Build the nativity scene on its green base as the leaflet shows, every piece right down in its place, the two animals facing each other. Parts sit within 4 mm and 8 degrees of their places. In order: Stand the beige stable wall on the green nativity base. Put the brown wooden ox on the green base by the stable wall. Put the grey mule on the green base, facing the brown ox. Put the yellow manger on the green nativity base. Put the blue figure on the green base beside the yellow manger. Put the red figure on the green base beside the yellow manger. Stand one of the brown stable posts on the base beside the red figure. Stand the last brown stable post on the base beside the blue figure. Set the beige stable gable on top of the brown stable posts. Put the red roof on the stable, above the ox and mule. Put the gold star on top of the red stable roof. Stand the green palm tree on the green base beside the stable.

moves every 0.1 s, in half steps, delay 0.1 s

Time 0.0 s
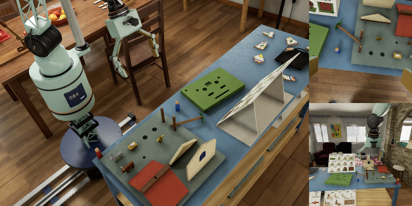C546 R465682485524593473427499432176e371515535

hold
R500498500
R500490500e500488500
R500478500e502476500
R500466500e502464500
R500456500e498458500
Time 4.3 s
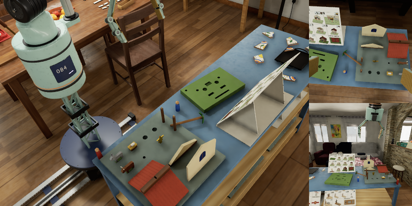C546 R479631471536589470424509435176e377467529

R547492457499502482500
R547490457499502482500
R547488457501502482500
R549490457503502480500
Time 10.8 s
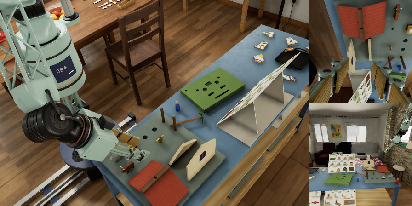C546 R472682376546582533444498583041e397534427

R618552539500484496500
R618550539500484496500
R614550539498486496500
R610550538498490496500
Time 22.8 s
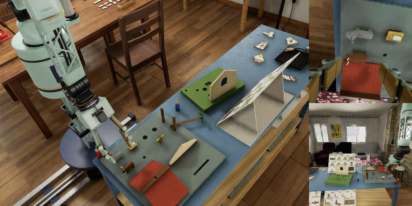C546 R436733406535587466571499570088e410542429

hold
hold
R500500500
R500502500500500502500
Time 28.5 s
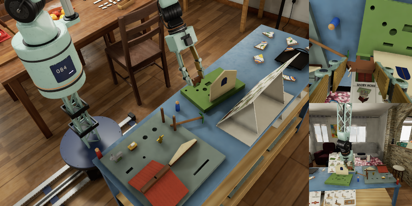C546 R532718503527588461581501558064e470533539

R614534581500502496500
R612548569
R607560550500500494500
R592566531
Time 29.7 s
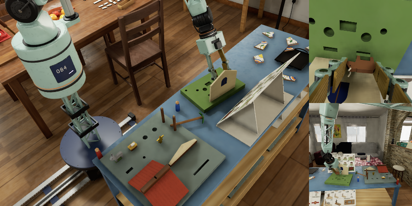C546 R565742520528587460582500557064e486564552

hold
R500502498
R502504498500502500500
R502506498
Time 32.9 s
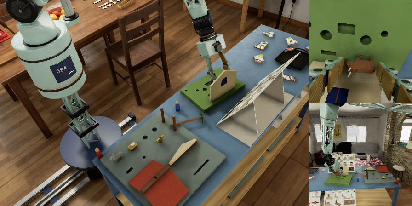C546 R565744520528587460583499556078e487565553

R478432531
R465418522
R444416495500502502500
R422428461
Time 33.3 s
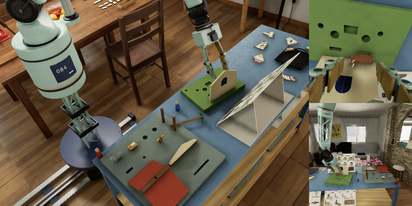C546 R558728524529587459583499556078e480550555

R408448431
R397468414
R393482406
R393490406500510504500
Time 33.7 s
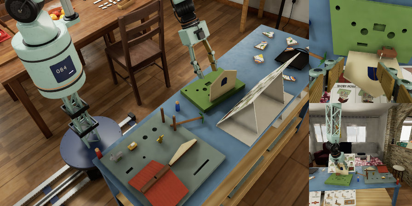C546 R538720509529587460583498556078e472536544

R391496406500524504500
R393500406498542504500
R395502408498558504500
R399500410498570504500
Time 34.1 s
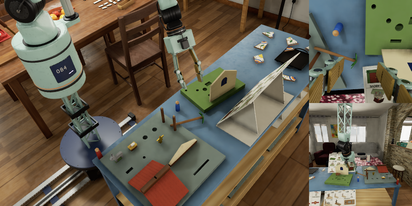C546 R517719490519587455594498534078e468532532

R403502416498576506500
R406502421498578506500
R410502425500578506500
R410502425500576504500
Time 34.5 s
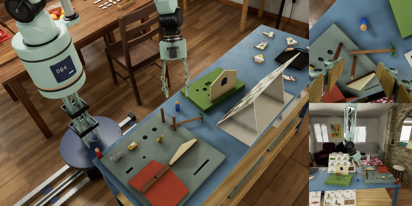C546 R498719474493588453598498483078e467533521

R406502421500576504500
R401502416498572504500
R397500412500566504500
R395502410500550504500
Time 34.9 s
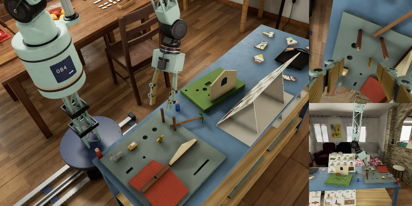C546 R478719457470588462578499437078e463534503

R393504408500528502500
R393510410
R395514412
R399524412
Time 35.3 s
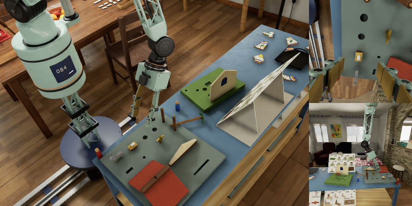C546 R456721438466588467569500428078e454534483

R405538414
R416550427
R431556442
R452552459
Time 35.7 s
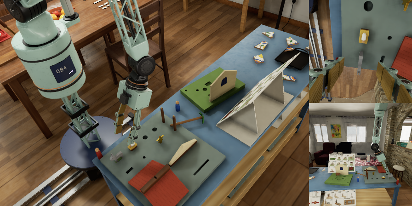C546 R437732422465588468569501428078e447540465

R471540474
R489526485
hold
hold
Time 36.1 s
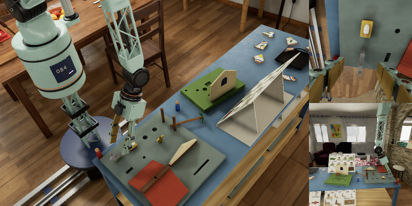C546 R435736419465588467569500428078e447546460

hold
R500500500
R496510496498500500460
R491526489498500500460
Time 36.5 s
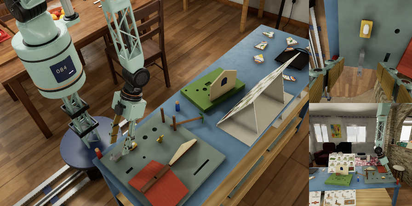C546 R434737419465587466569499428078e448546460

R485540483500500500460
R481548481500498500500
R483544481498498500468
R487536485
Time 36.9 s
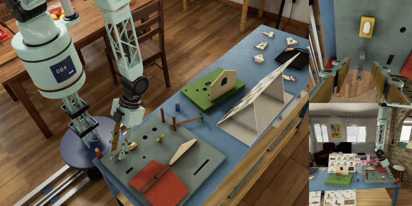C546 R431746415465587466570500428038e449555454

R492522492
hold
R500500500
hold
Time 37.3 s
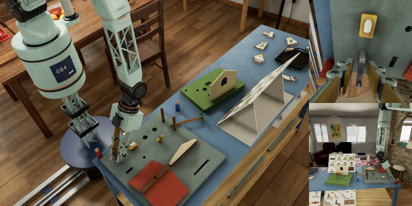C546 R430748414465587465570499428034e449558453

hold
R500500500500500500466
hold
hold
hold
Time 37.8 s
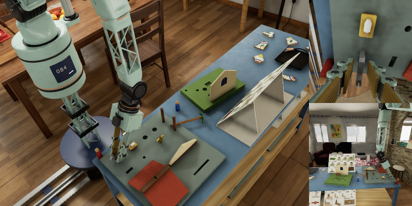C546 R430748414465587465570499428016e449557453

hold
hold
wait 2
R500494500
R500484500
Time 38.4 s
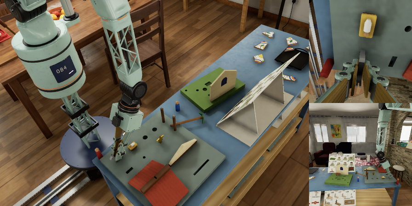C546 R430748414465587465570499428011e449557453

R500470500
R500458500
R500456500
R498466500
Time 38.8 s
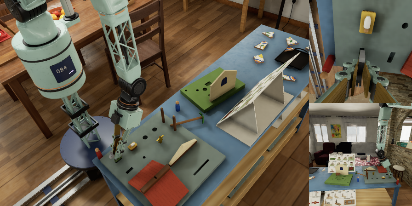C546 R430742414466587465570499429011e446550455

R500480500
R500492500
hold
hold
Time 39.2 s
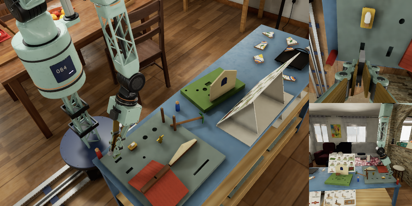C546 R430738414465587465570499428011e445548456

R510486507500494500500
R523468517500486500500
R548452539500466500500
R567448556502446502500
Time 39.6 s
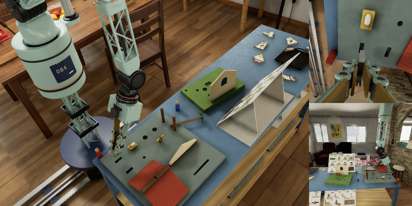C546 R435732418470587462578499437011e446542462

R575452562500434502500
R573456560500430502500
R567462554502430500500
R561464550504432500500
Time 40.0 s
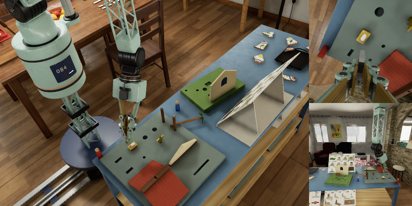C546 R448724429487586452597501475011e450532477

R558466545502432500500
R556466545502430500500
R558466545502428500500
R558466545502426500500
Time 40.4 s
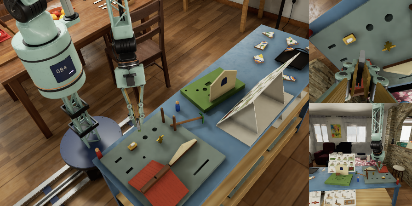C546 R461716440512587451595504530011e447525484

R558468543502424498500
R558472545504422498500
R558476545504422498500
R560478545504422498500
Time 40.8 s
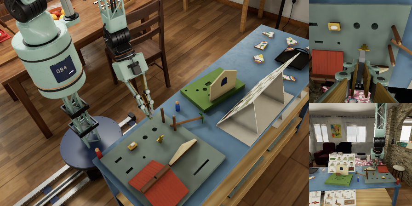C546 R472710449531587461571506570011e441518484

R560484545504424498500
R558488545504428498500
R558492543504432498500
R556496541504436496500
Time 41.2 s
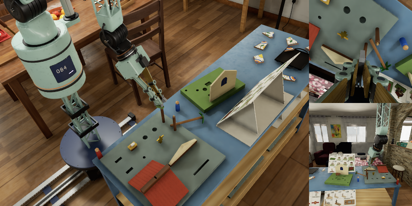C546 R484707459545587481528507596011e437516481

R552502539504440496500
R552508539504444498500
R554512539504446498500
R556514541502446498500
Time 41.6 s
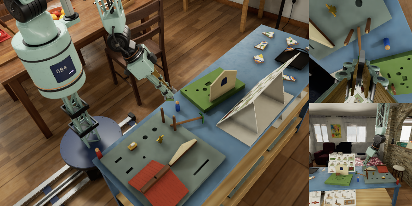C546 R495708468548588501487506599011e438518479

R562522546502446498500
R571532552502446498500
R581542559502452498500
R588552567502470496500
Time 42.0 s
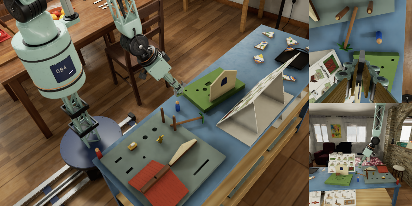C546 R511714481543588521447505585011e446526480

R596556574
R604558578
R604560578498502496500
R596558572
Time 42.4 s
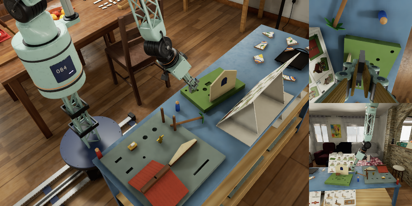C546 R528725495542588525443504582011e462540491

R587558561
R570556544
R551554525
R530544508
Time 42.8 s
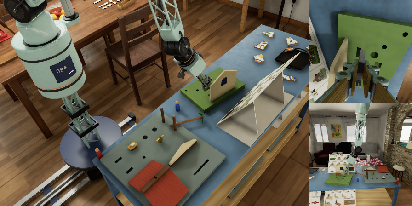C546 R543737507541588524442505581011e473552500

R514534495
hold
R502504494
hold
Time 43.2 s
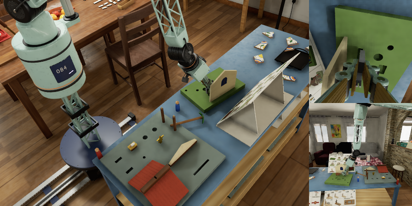C546 R546742507543587524443506582011e475556499

hold
hold
R506502496
R508502494502500502500
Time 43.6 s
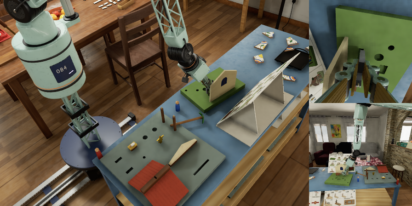C546 R547742507543587524443506582011e475557499

R506506496
R502506500
R502506500
R500506500
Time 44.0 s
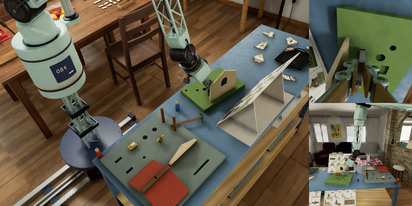C546 R548743506542587525443505582011e475558499

R500508500
R500508500
hold
hold
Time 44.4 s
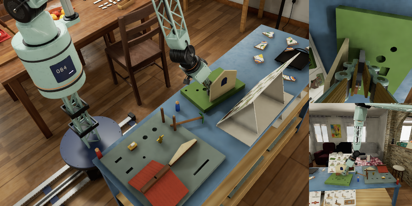C546 R547745506542587525443505582011e476559498

R500500500
hold
hold
hold
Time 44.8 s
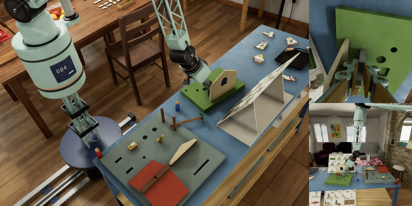C546 R547745506543587524443505582011e476560498

R500502500
R500506500
R500510500
R500510500
hold
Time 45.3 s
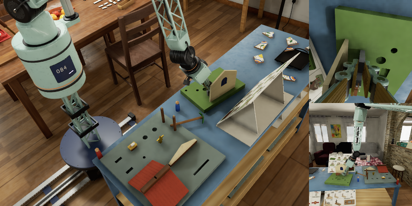C546 R547746506543587525443505582011e476561498

hold
R500504500500500500514
R500504500500500500506
hold
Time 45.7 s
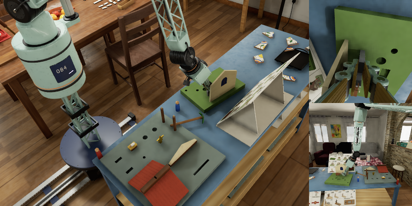C546 R547746506543587525443505582011e476561498

hold
hold
hold
R496492498
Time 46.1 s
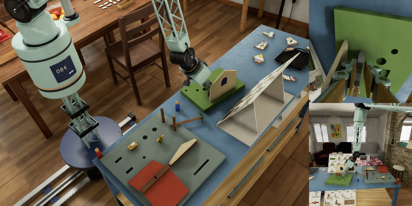C546 R547747506543587525443505582017e476561498

R490476493
R483458487
R475444485
R473448486
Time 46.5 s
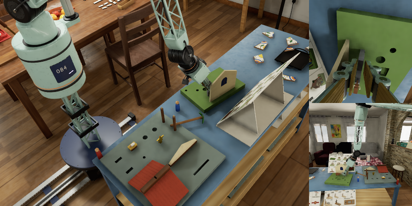C546 R544739504543587524444505582017e473554497

R479458489
R486478493
hold
R498500500
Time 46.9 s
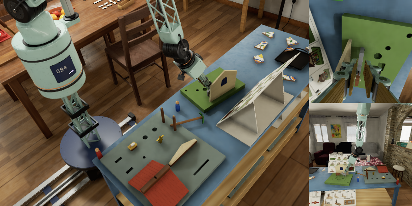C546 R541733502543587524443505582017e469548496

hold
hold
R488484493500500502531
R473470482
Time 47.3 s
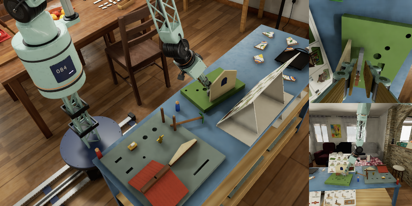C546 R541733502542587524443505582017e469547496

R446458461502498500500
R423458442
R406460425502496502500
R398460420502494502500
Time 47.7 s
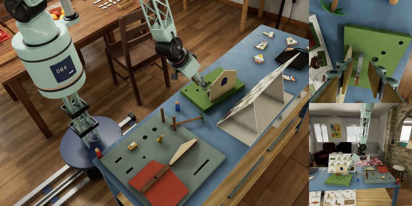C546 R526724491543587525443505582048e458538486

R396462420502494502500
R397466418504494504500
R392468420504494504500
R393476416502492504500
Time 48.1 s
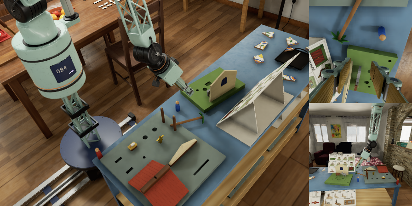C546 R508717477542587527440504580048e443530471

R393488416502492504500
R391494416502492504500
R391506416504494506500
R393516416502494506500
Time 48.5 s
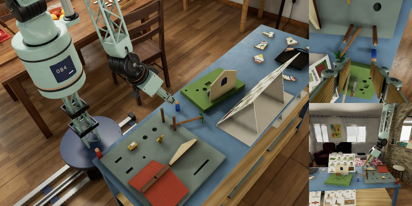C546 R483714457540587530436503577048e427527455

R395528416502492504500
R393534418502492504500
R393540418502494504500
R398544420500496504500
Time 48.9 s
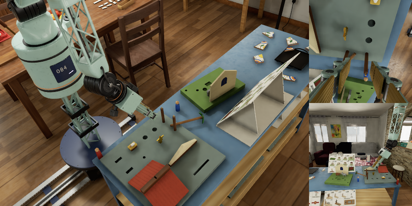C546 R464719442538587533433501574048e412533437

R400546420500496504500
R402548424500496506500
R418550435498496504500
R438550454
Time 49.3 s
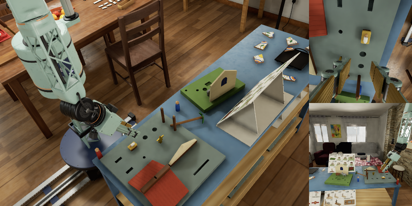C546 R442730425536586535431500572048e398543422

R469544476
R492536498
R506520504
R504508504498500504500
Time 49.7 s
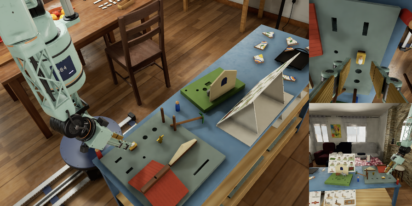C546 R438737422535587535430500572048e397549417

hold
hold
R506516506
R513534513498500500500
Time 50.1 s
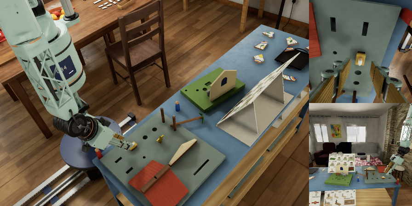C546 R439738423534587534430499572048e398549418

R519548517
R519548519
R515540517
R512530509
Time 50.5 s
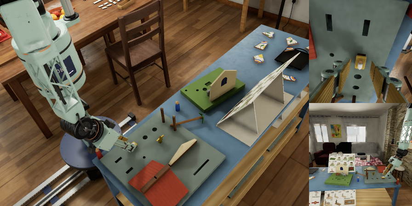C546 R442747426534588534430499571048e404558416

R506514504
hold
hold
hold
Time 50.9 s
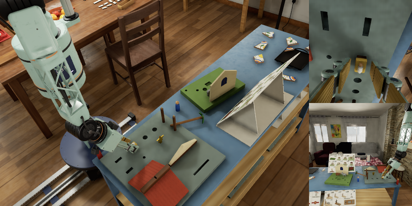C546 R443750427534588534430500572048e405559416

R500500500500500500460
R500500500500500500460
R500500500500500500460
R500500500500500500460
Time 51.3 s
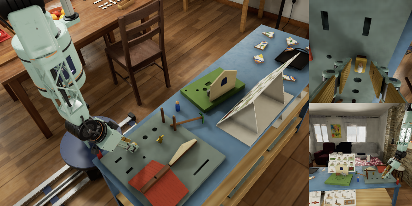C546 R443750427534588534430500572032e405559416

R500500500500500500468
hold
R500498500
R500480500
R500460500
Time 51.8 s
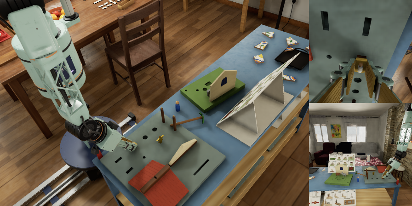C546 R443748427534588534430500572025e405558417

R498450500
R500456502
R500474500
hold
